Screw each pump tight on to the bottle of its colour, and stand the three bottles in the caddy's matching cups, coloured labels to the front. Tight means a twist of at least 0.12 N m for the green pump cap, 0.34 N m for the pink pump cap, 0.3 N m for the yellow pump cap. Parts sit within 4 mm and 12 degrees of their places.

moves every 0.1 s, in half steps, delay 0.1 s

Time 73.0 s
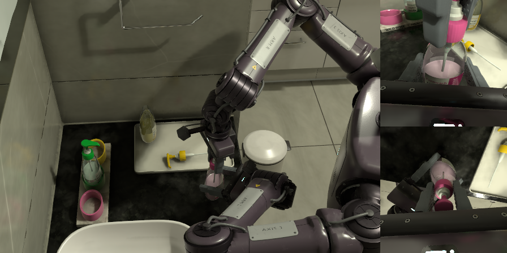C547 R520762459500600499463501593031e568674514 L516779461419534547550500586065e514720374

hold
hold
R504498502502498499500
hold
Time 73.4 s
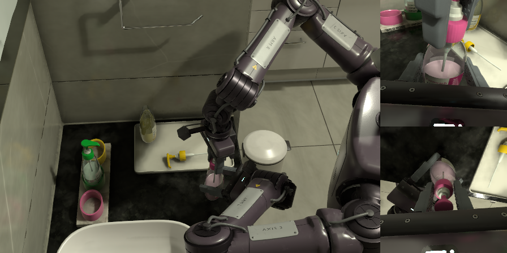C547 R520763459500600499463500593040e568674514 L515779461419534547550500587065e514720374

R502498499
R502500499500492500500
R503500500500456500500
R503498500501416502500e511478488
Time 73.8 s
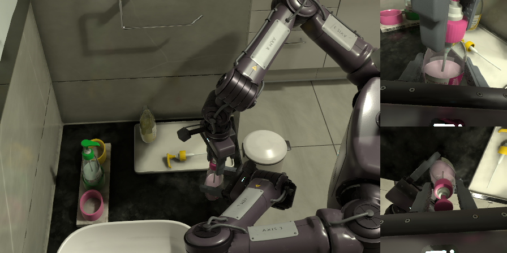C547 R520763459500600500456500590041e568674514 L515779461419534547550500587065e514720374

R503498500500396503500
R503498500500392500500e513474484
R502498499500392500500
R502498499500392500500
